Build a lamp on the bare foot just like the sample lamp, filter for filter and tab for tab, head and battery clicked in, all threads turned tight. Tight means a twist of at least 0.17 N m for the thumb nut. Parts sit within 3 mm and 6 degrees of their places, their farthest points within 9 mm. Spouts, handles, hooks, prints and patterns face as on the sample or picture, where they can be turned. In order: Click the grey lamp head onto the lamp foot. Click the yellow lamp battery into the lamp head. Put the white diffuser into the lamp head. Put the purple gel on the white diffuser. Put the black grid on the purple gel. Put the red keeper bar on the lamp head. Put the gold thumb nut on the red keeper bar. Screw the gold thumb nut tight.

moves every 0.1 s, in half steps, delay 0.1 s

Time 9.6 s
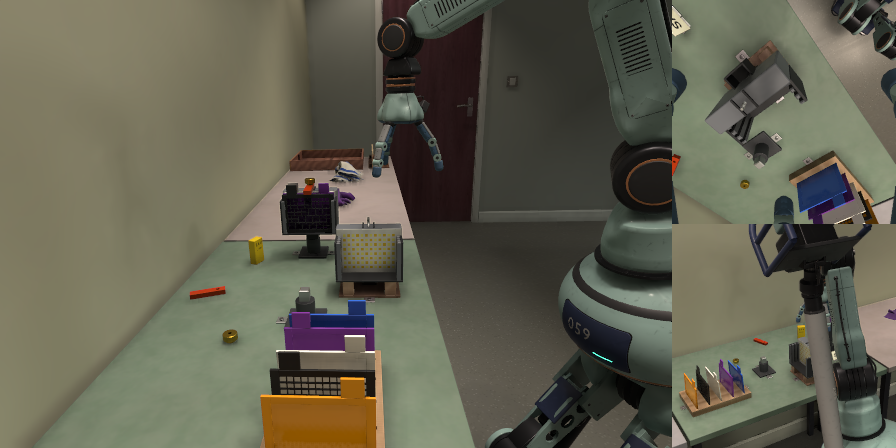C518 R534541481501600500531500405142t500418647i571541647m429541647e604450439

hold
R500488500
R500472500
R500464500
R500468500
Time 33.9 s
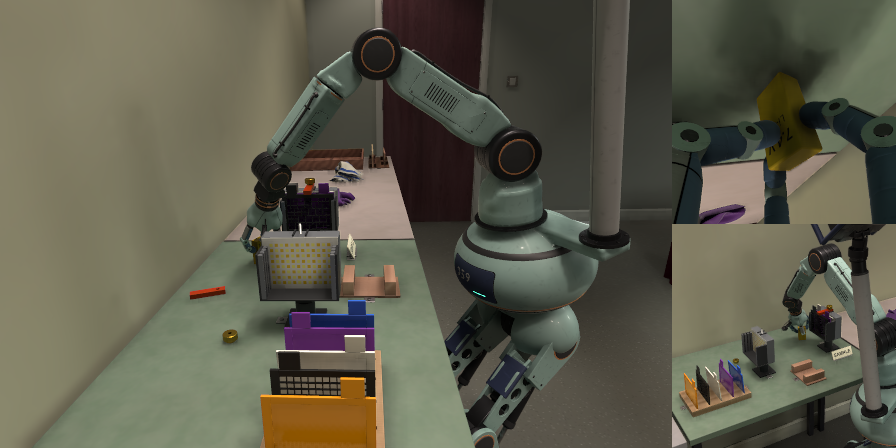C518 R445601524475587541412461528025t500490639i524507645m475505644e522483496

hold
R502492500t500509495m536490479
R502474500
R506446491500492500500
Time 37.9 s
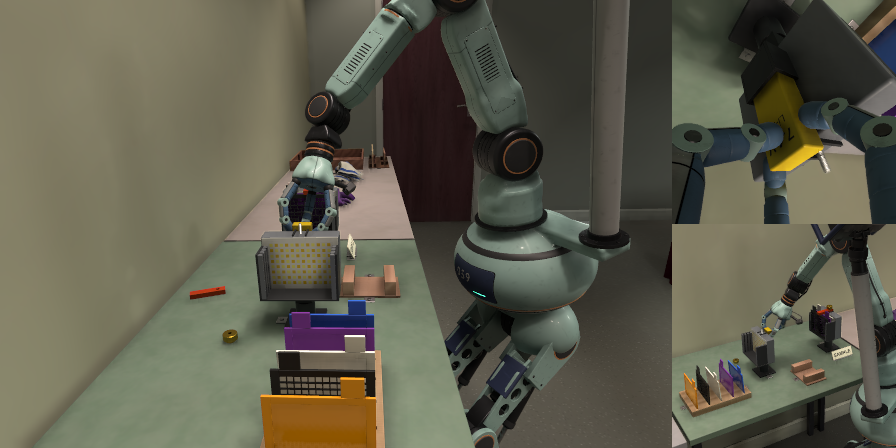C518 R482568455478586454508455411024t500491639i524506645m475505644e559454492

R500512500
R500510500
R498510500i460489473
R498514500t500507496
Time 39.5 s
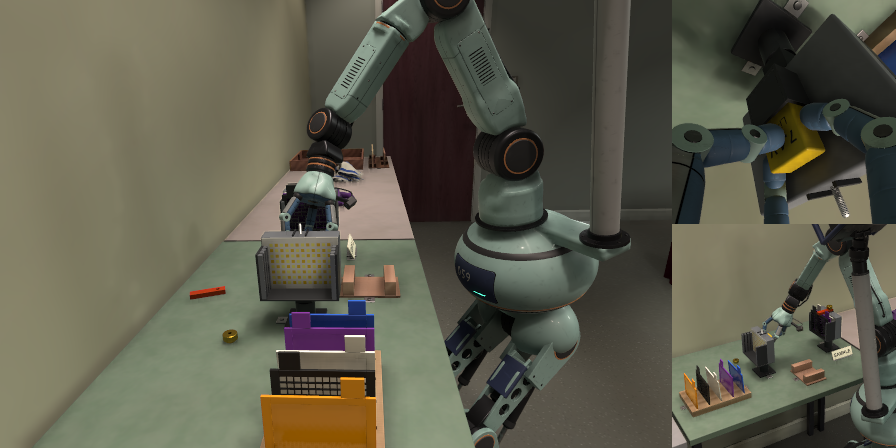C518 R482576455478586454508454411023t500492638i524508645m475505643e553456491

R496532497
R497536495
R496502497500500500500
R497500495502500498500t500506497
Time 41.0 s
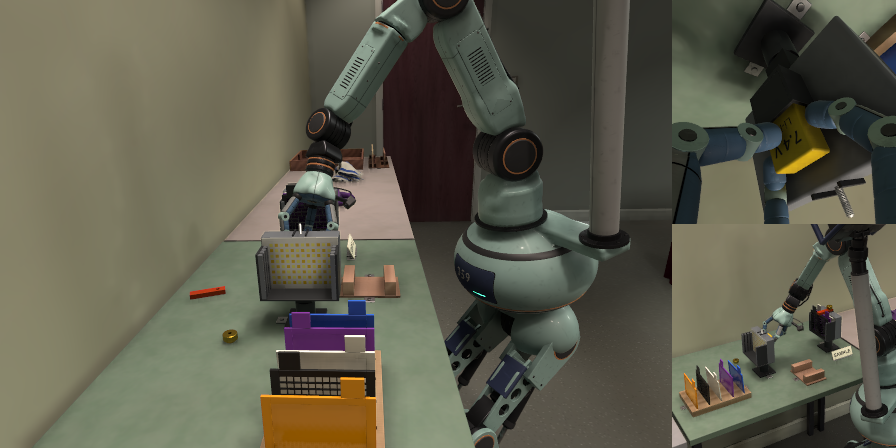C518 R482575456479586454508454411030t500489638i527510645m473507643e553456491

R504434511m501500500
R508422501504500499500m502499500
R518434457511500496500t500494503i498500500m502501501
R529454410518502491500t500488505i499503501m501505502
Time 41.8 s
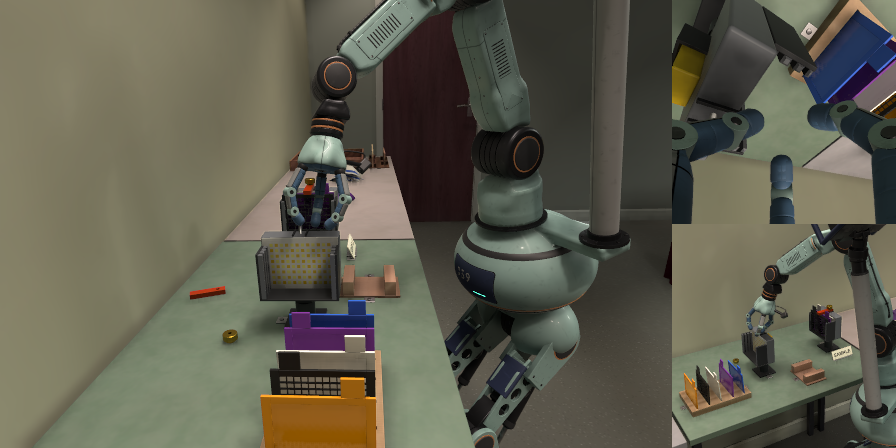C518 R490557432484595472502472404040t500474645i526514646m475513646e566451487

R532500376520504490500t500497501
R531500378519504487500i500501500m500501500
R532500376519504487500
R532502376520504490500
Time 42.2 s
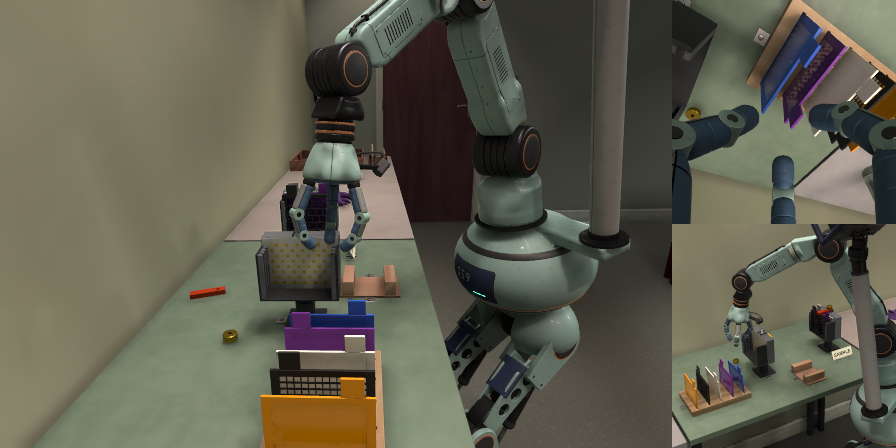C518 R497556405492599488498488401043t500471647i526514646m474514646e559458472

R531520380520504490500
R527542389518504491500
R519566422511502494500
R511582453505502495500
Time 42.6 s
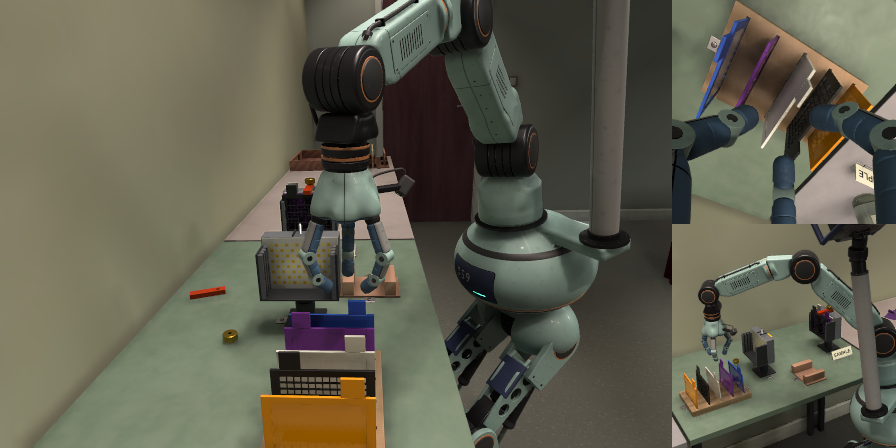C518 R503563380499600504494504400043t500470647i526515646m474515646e552474450

R503576482
R500562498500500500500
R500546502
R500532502
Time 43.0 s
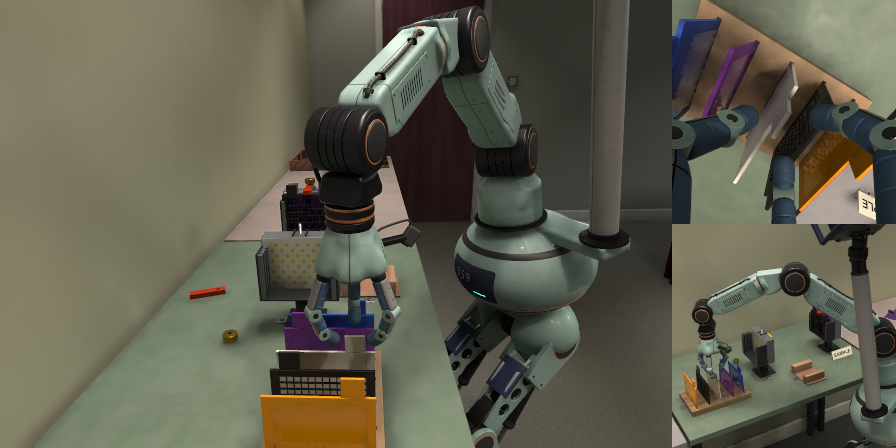C518 R504578377500600506494506400043t500470647i526515646m474515646e549484442

R500516502
hold
R500500500
hold
Rt500505500i496498500m504498500
hold
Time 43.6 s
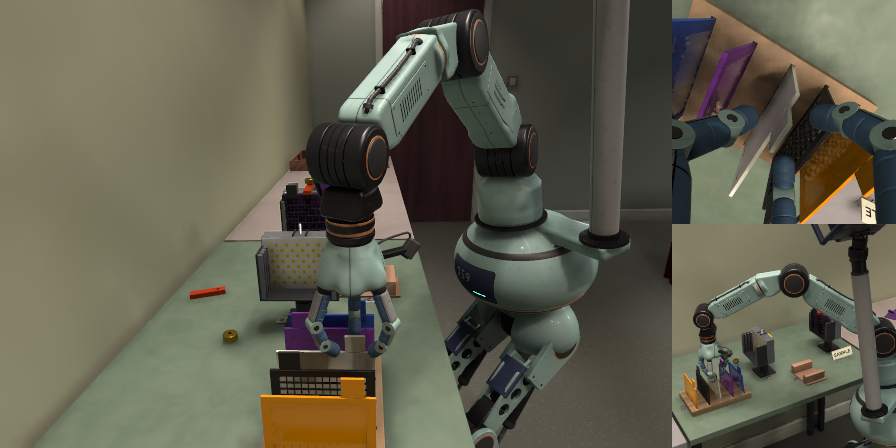C518 R504581377500600506494506400043t500470647i526515646m474515646e549486441

Rt500505500
Rt500505500i496498500m504498500
Rt500505500i496498500
Rt500505500m503498500
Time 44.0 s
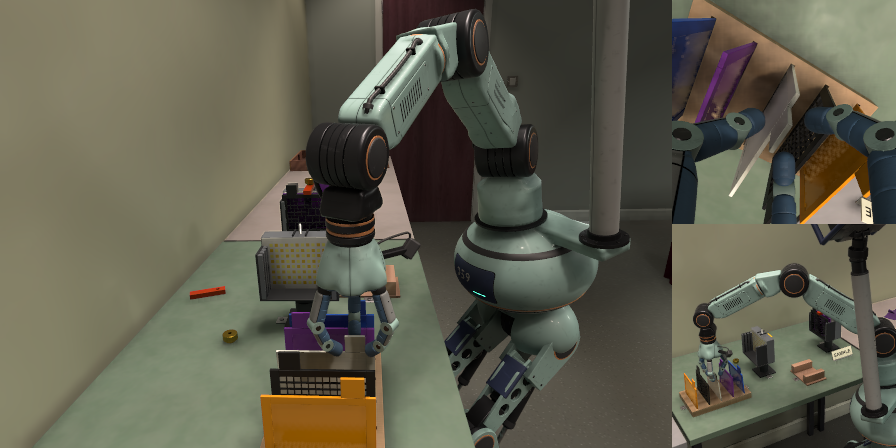C518 R504581377500600506494506400034t500476647i522513646m478512646e549486441

Rt500505500i496498500m504498500
Rt500505500i496498500
Rt500505500i496498500m504498500
Rt500505500i496498500m504498500
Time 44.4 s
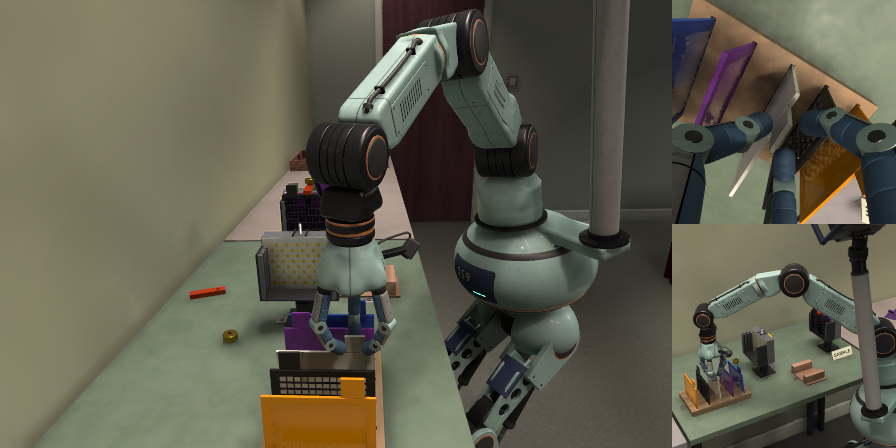C518 R504581377500600506494506400023t500483647i518510646m482510646e549486441

Rt500505500i496497500m504498500
Rt500505500i496497500m504498500
Rt500505500i496497500m504498500
Rt500505500i496498500m504498500
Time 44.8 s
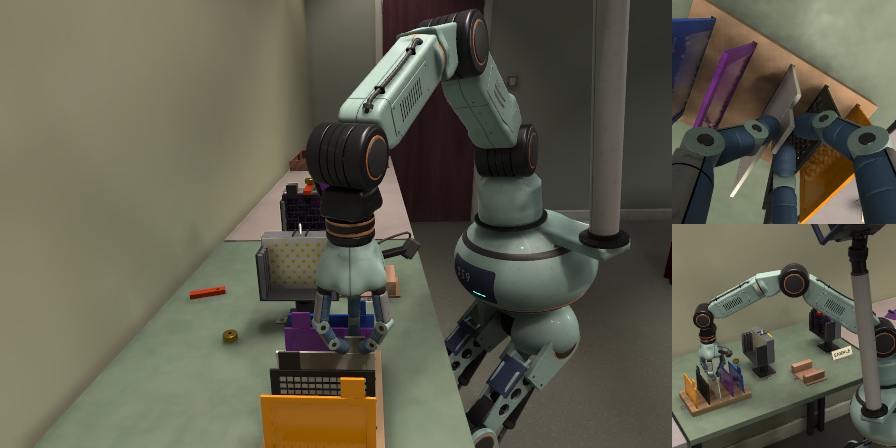C518 R504581377500600506494506400013t500489647i513508646m487508646e549486441

Rt500500499i501500500m504497500
R500500500t500499499i501500499m505497499
Rm505496499
Rt500504498i496498498m503498498
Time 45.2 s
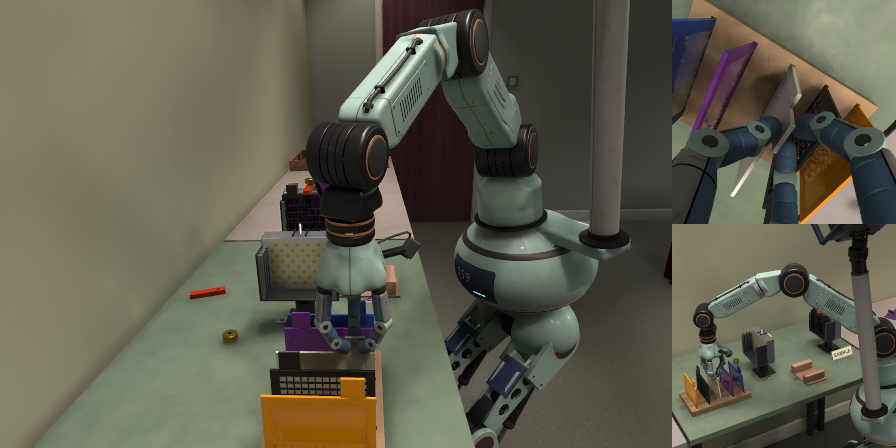C518 R504581377500600506494506400010t500489647i513508647m489507647e549486441

Rt500510496i490494496m507495495
Rt500514493i485491492m513492491
R500496500t500514493i485491491m514490490
R500480498i488491492
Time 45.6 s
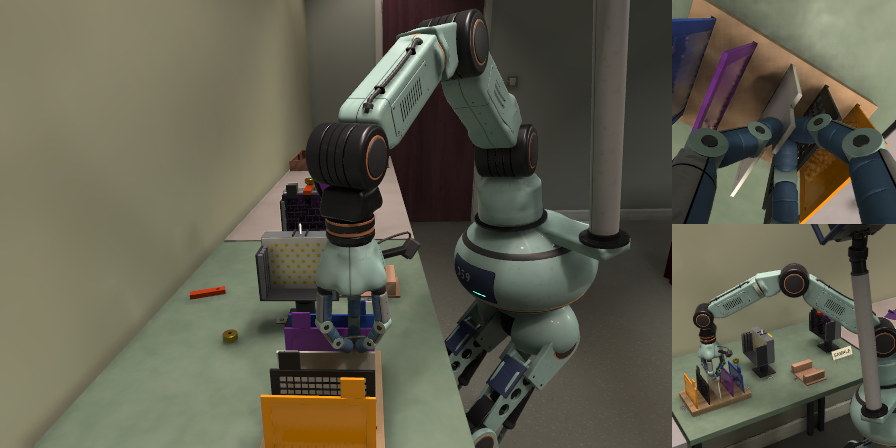C518 R504581377500600506494506400004t500491646i509506645m492506646e549486441

R500458498m512490492
R500432498
R498414500500504500500i490490493m511489492
R493392507500516500500i488491492m513490491
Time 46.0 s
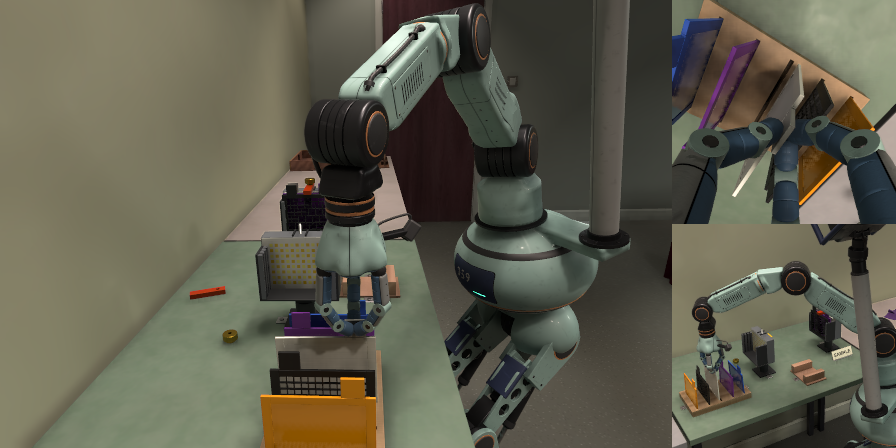C518 R504573377500600505494505400003t500491646i507506645m493506645e550483443

R488382518500530498500
R481382535498552498500
R472392550498574500500
R466410561500590500500
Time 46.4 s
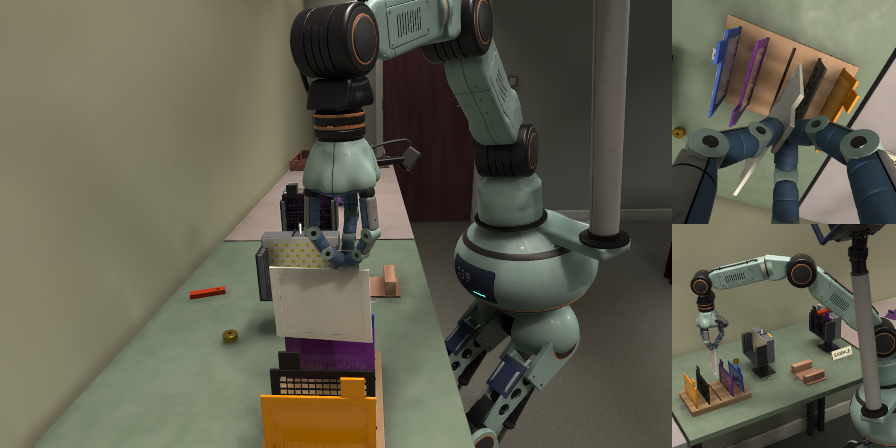C518 R502548380502600504471505404002t500491646i507506645m493506645e551476448

R465430569500596498500
R464448571498598498500
R464462573498600500500
R464472573500600500500
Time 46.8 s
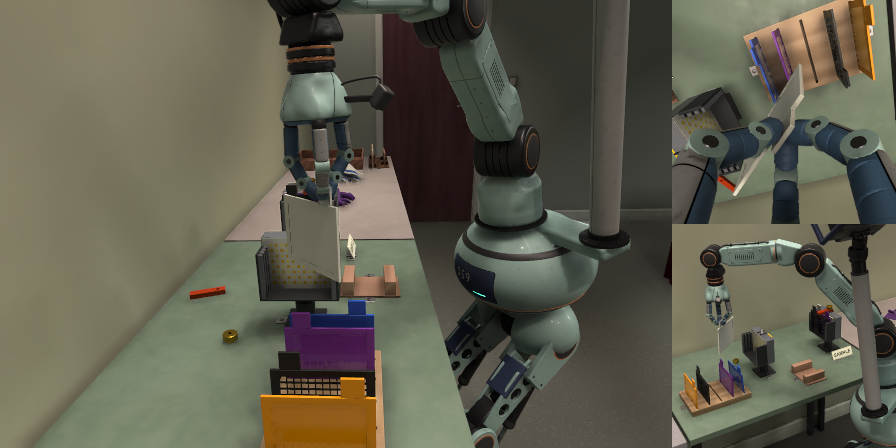C518 R494531395504600501415504447002t500491646i507506645m493506645e551469458

R464478575500602498500
R462482572500602500500
R462484572502602500500
R464484573502602500500
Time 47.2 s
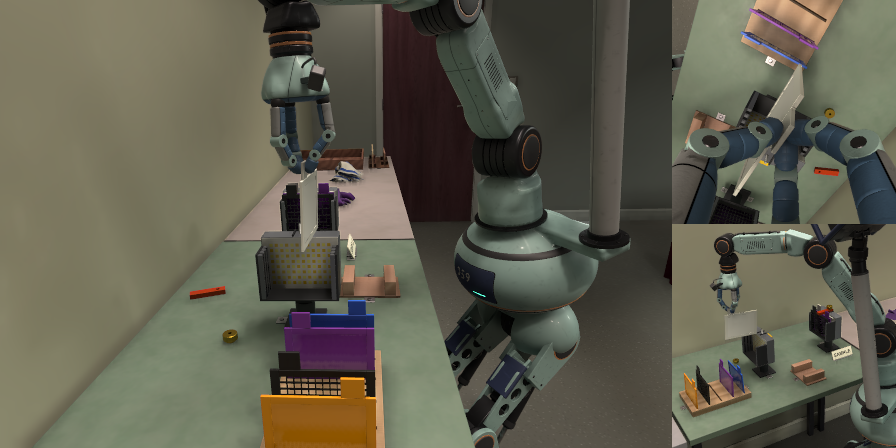C518 R486526411503600497402504520002t500491646i507506645m493506645e551464468

R464486573502600500500
R464486573502600502500
R464490571502600502500
R467506567500596500500
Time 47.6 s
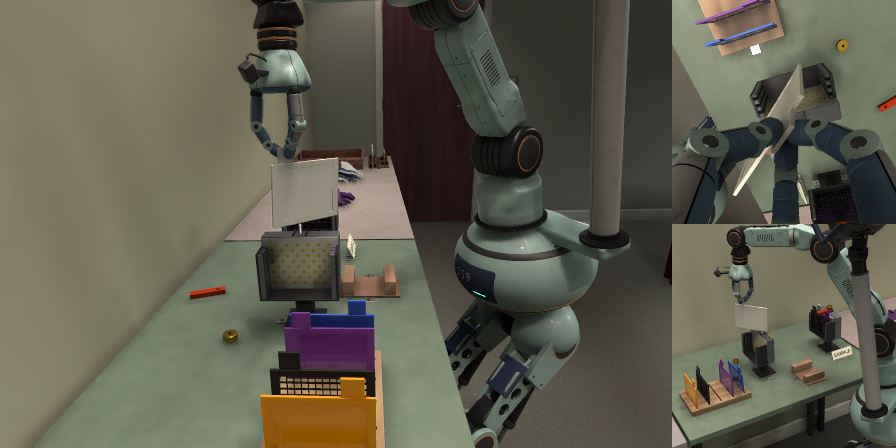C518 R478523427500600497444503583002t500491646i507506645m493506645e552461476

R468526561500586500500
R478550543502560500500
R488560520502530500500
R497550506
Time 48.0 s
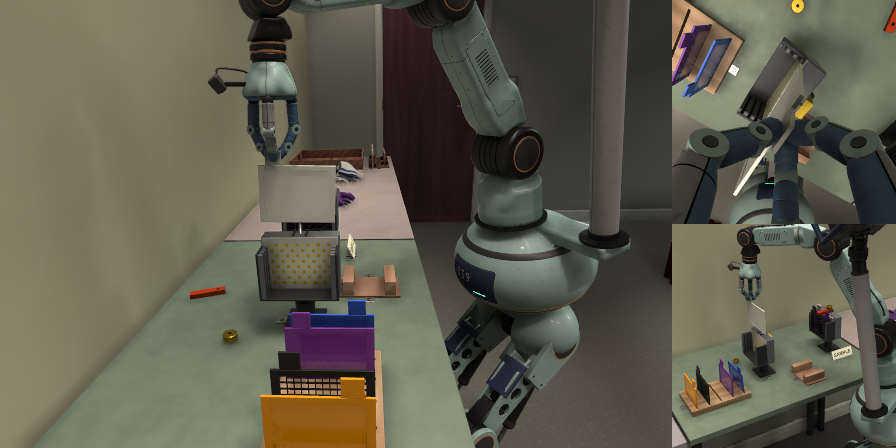C518 R472528440498600498502502600002t500491646i507506645m493506645e551460480

R500532500
R500516500500500500500
hold
hold
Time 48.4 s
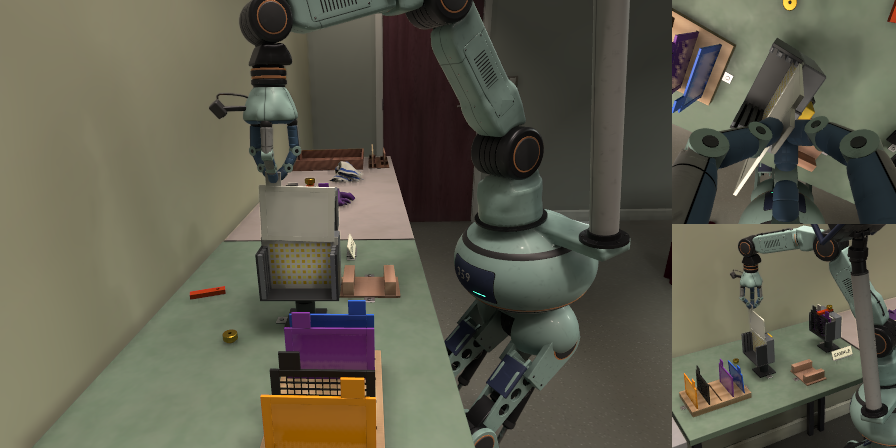C518 R471536441498600498506502600002t500491646i507506645m493506645e550460480

hold
R500500498498500500500
R500502498496500501500
R500506498494500501500
R500508498494500499500
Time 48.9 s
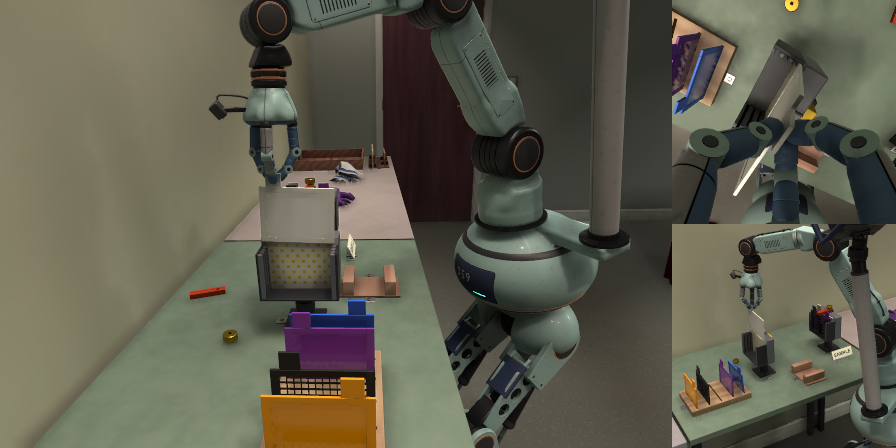C518 R471537440498600497506504600002t500491646i507506645m493506645e551460480

R502510500
R502510500
R502508500
R498510500500500498500
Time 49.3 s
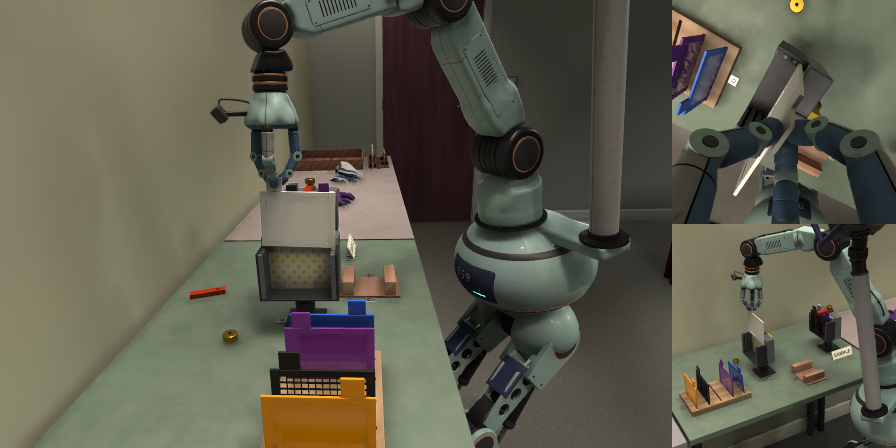C518 R472539440498600494507506600002t500491646i507506645m493506645e551460480

R496510501499500496500
R494510501499500496500
R496506501
R498502500500500498500
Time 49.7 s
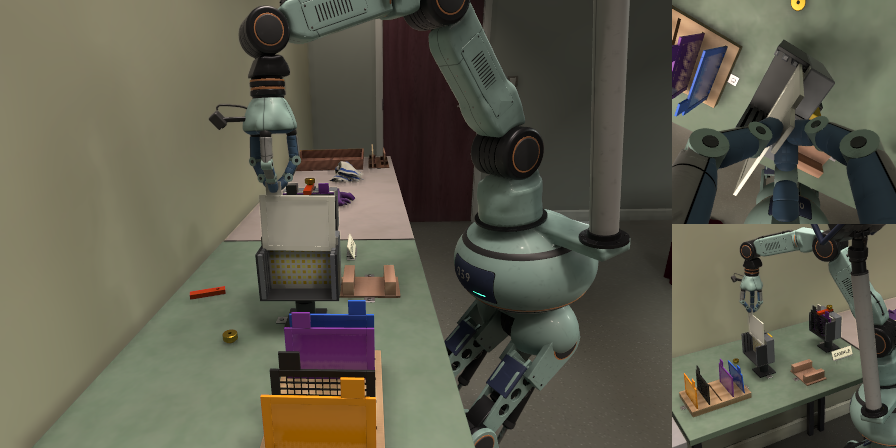C518 R471541440501600494507506600002t500491646i507506645m493506645e549461480

hold
hold
R498518500500500498500
R498536500
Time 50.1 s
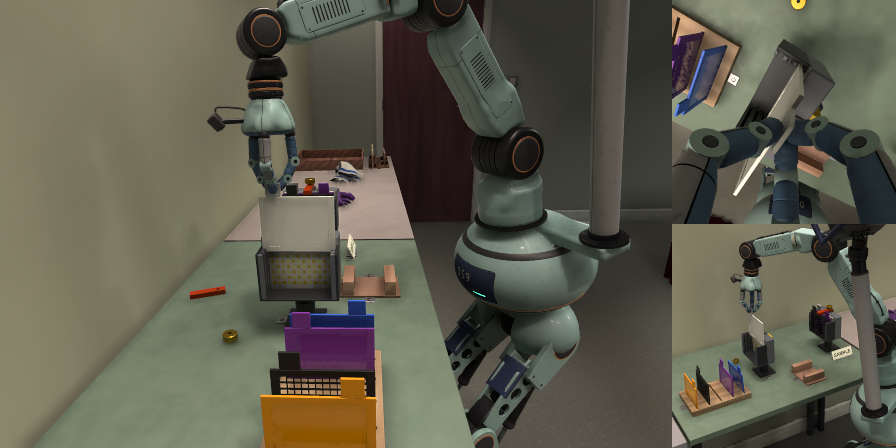C518 R471541440501600494507506600002t500491646i507506645m493506645e548462480

R498552500
R500562500
R500564500
R498556500
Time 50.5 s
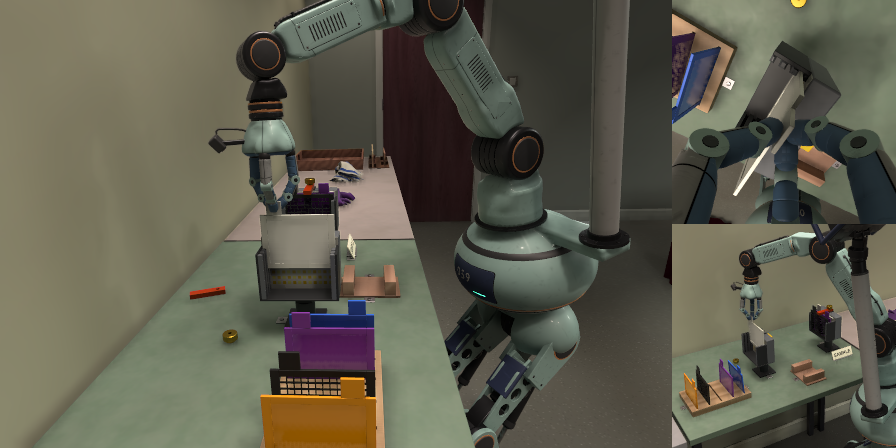C518 R471552440503600494507506600002t500491646i507506645m493506645e545464478

R500542500
R502528500
R502514500
hold
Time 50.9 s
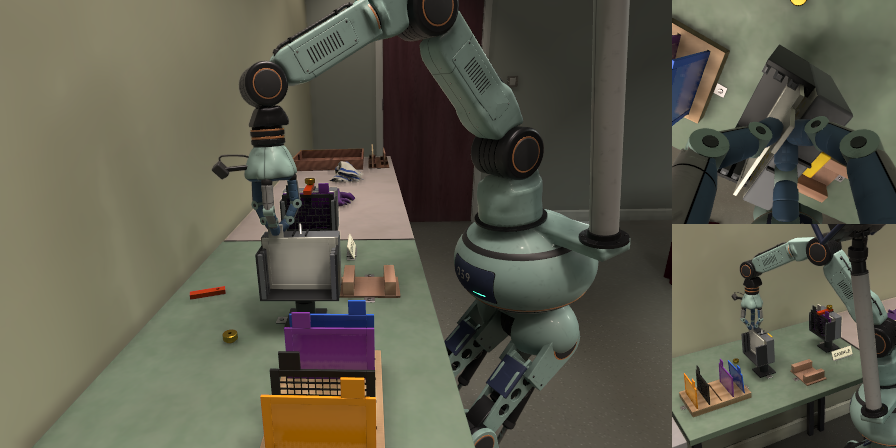C518 R471561440503600494507506600002t500491646i507506645m493506645e543466477

Ri490491493m512490491
hold
Rt500510495i492493495m509492494
R498500500t500503498i497498498m503497498
R498498500t500499500i501501500m499501500
Rt500497500i503502500m497502500
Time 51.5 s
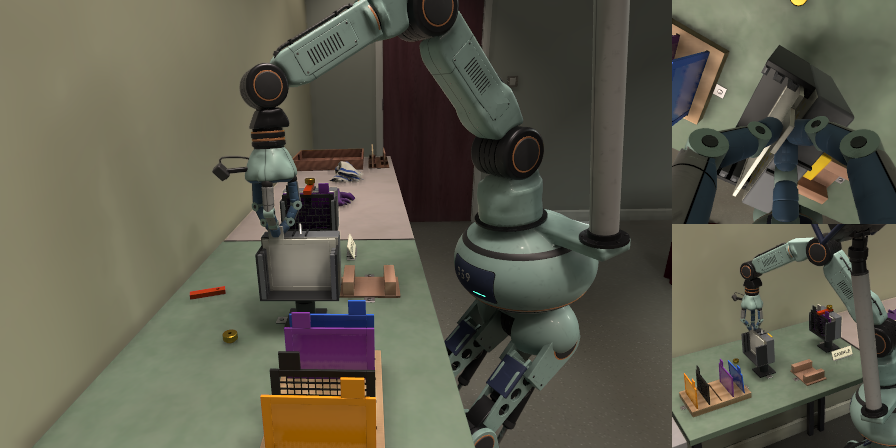C518 R471562440502600494507506600004t500490647i507506645m493506646e543466477

R500494500t500495500i504502500m496502500
R500478500t500491500i509504501m492503501
R503462496t500493500i507502502m493502501
R509454475t500496500
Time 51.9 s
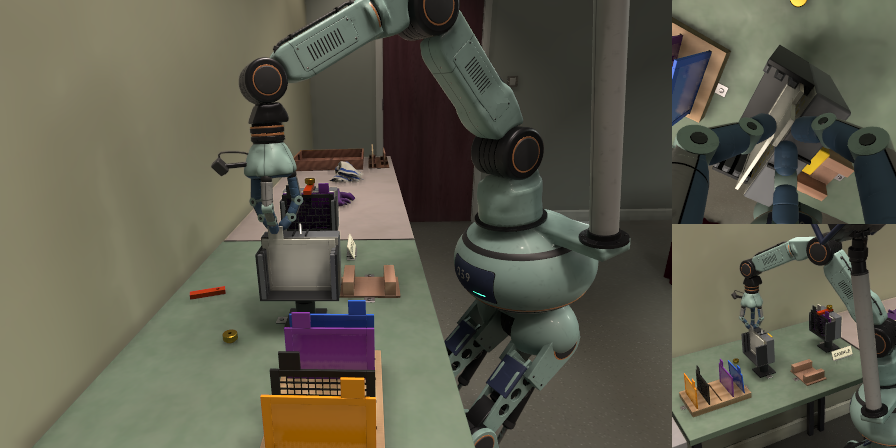C518 R471558440502600494507506600017t500483647i513509645m487509646e544465478

R518458450
R525486421
R533518400
R537534393502498502500
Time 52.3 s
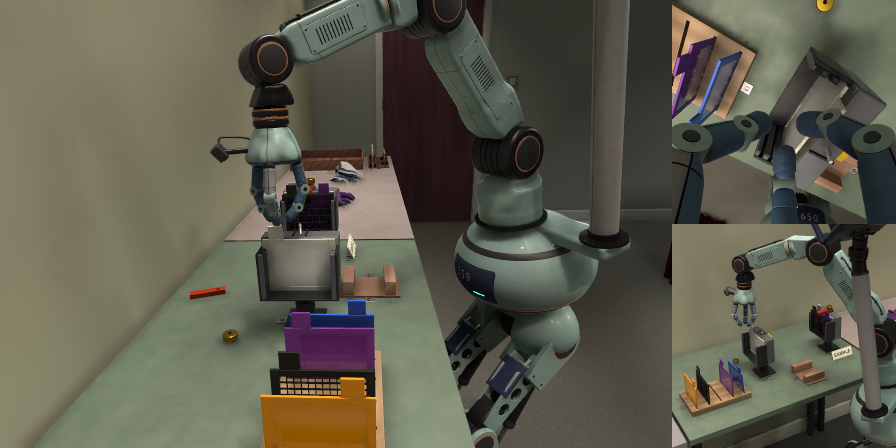C518 R475553427502600494507506600022t500481647i516510647m484510646e546465475

R537536393
R533544398
R530554408
R521566431500500502500
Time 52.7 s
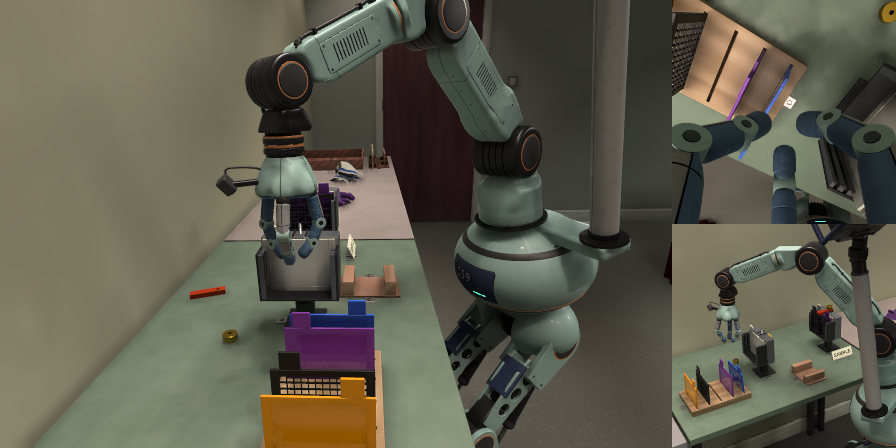C518 R482562404501600495506505600022t500481647i516510647m484510646e545471463

R512572456
R506566479
R501556492
R500540498
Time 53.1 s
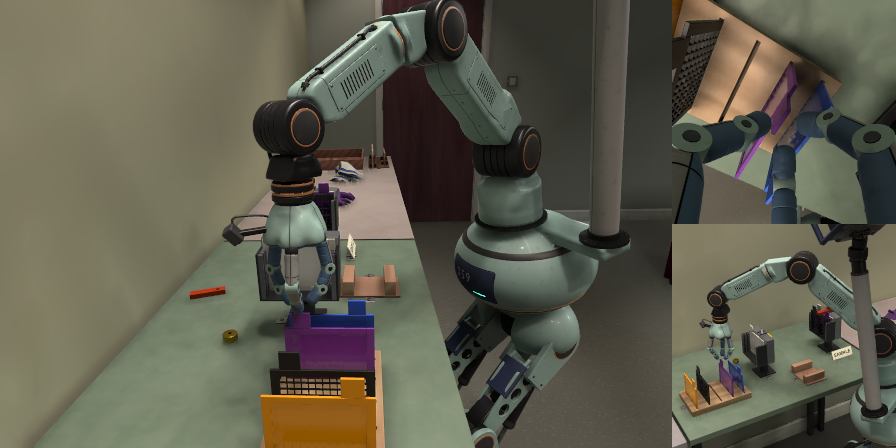C518 R485576396500600496506504600022t500481647i516510647m484510646e542479455

R500528500
R500514500
hold
hold
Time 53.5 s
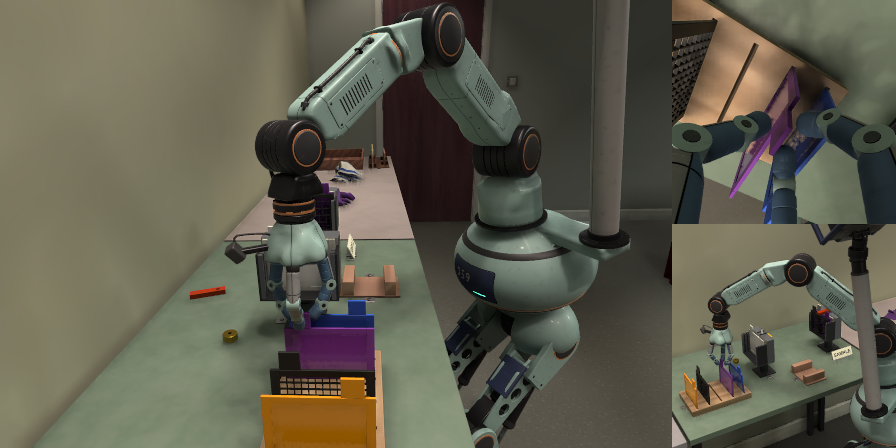C518 R485582395500600495506505600022t500481647i516510647m484510646e541481454

hold
Rt500505500i496497500m504497500
hold
Rt500505500i495497500
Rt500505500i495497500m504497500
Rt500505500i495498500m504498500
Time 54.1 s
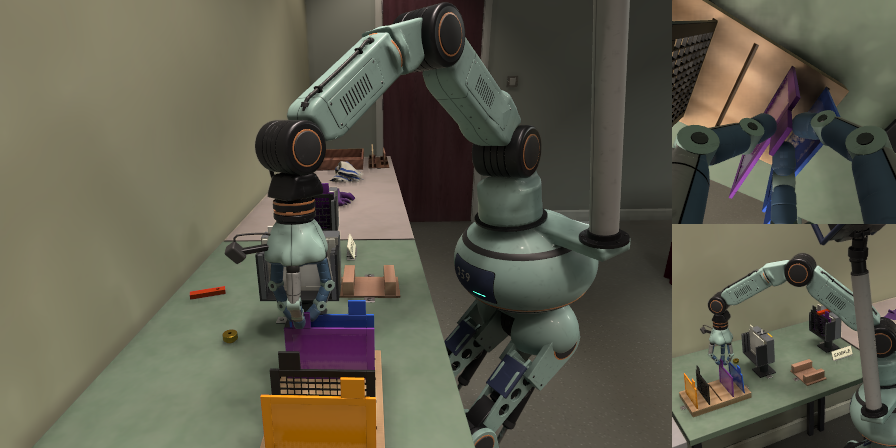C518 R485582395500600495506505600014t500485647i513507647m487507647e541481454

Rt500505500i495497500m504498500
Rt500500499i495497500m501500500
Rt500499499i494496499
Rt500505498i495497497m505497498
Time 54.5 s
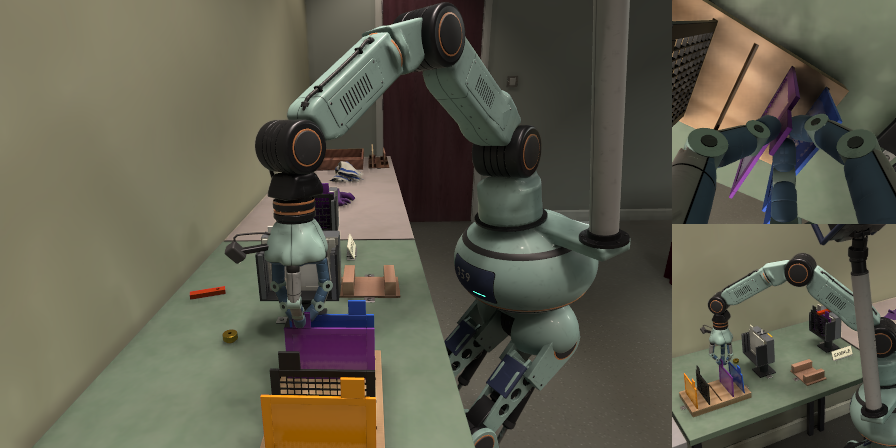C518 R485581395500600495506505600007t500488647i509506648m490506647e541481454

Rt500511496i490494493m511494494
Rt500516493i486491489m516491490
Rt500515492i485489489m515490490
R500490500
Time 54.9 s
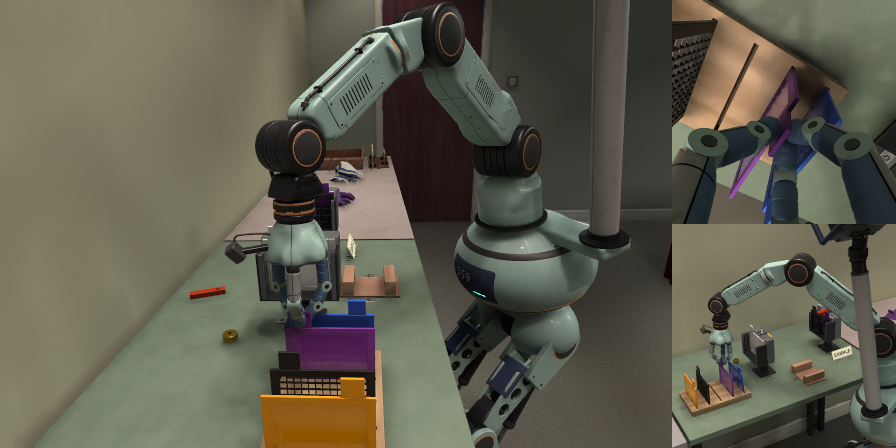C518 R485582395500600495506505600002t500490647i506505647m493505646e541481454

R500470502
R499444504m513490491
R501424504
R503406507500498500500
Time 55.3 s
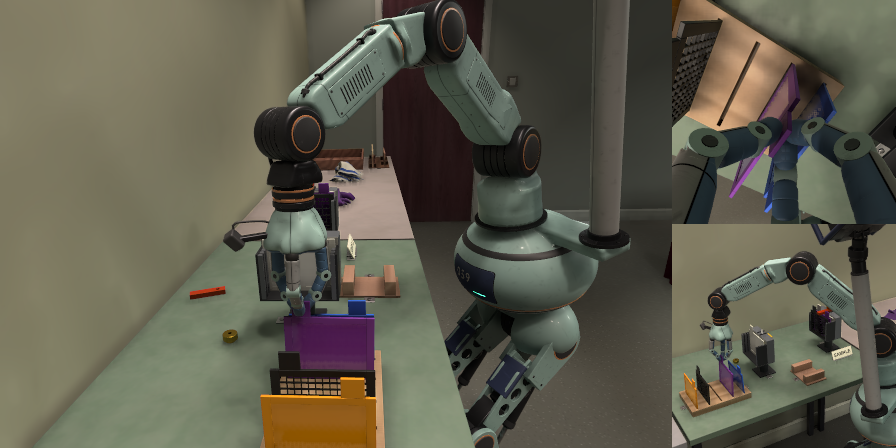C518 R485575396500600495506505600001t500490646i506505646m494505646e542478455

R502388509500496498500
R502376513500486498500i487488490m513489491
R501376518500470500500
R503380527502448502500i485490489m514491490
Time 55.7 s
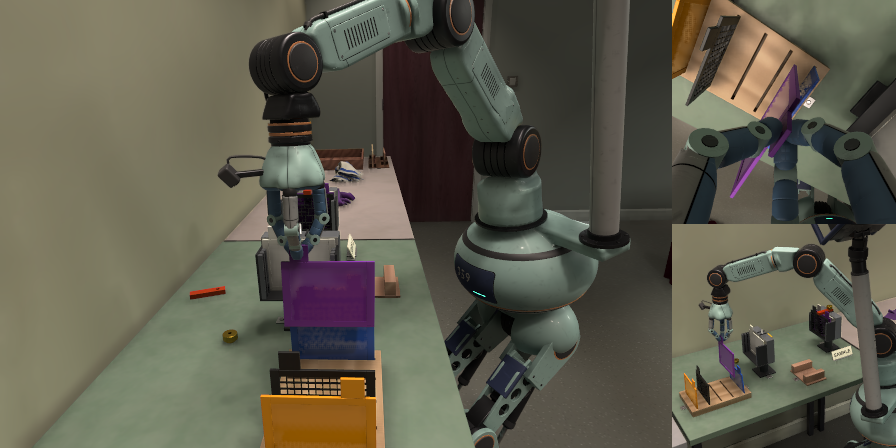C518 R485552397500600495501505600001t500490646i506505646m494505646e547471460

R504390535502426502500
R504404542500410500500
R504428543500404500500
R504448542502400502500
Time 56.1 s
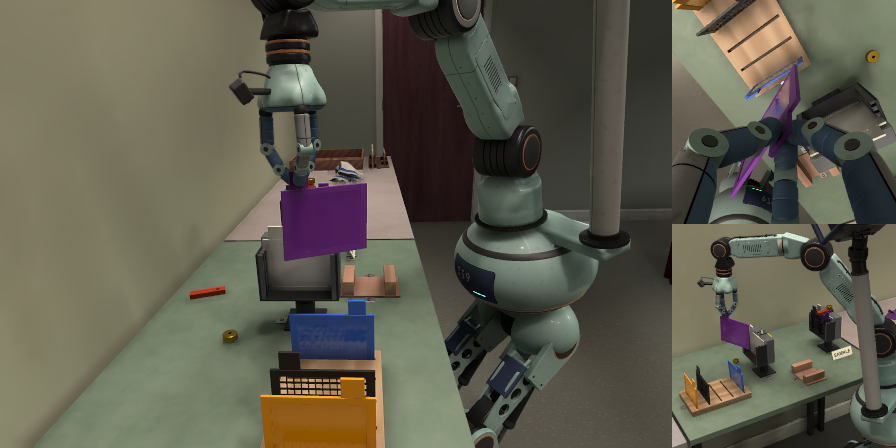C518 R486527405502600495451505587001t500490646i506505646m494505646e550466465

R505458540502400502500
R505468540500400502500
R505474540500400500500
R505480540500398500500
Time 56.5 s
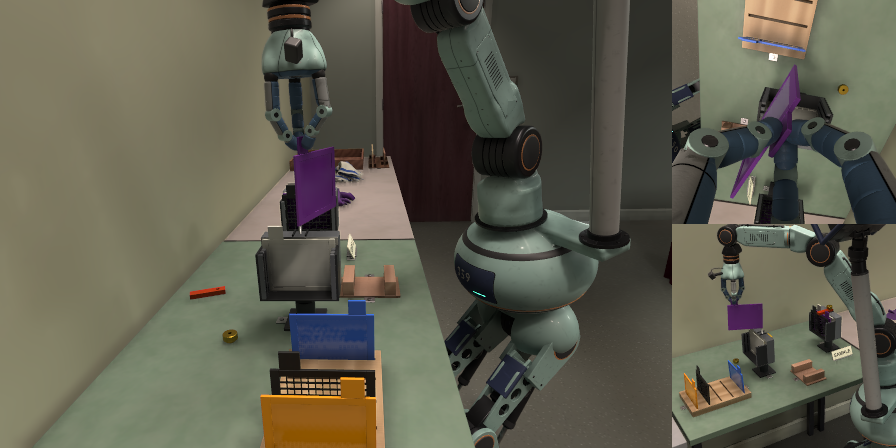C518 R487518414503600497405504531001t500490646i506505646m494505646e553462470

R503486537500398502500
R505492540500398502500
R505496540500402500500
R505506540500400500500
